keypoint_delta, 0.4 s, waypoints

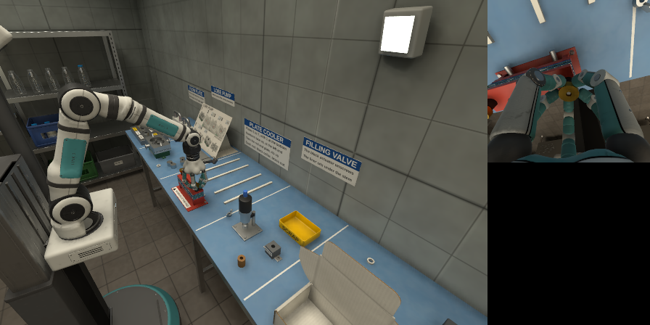R -229 668 918, 0 100 0, -59 0 -80, 28, tips 0 -21 145, 20 -6 145, 14 18 146, -13 18 146, -21 -8 145. Base. Camera 786, 0 51 86, 100 0 0

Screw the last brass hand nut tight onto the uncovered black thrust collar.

R500500501508500504493499493t500493500i506498500m503505499r496505499l494499500 B500500500
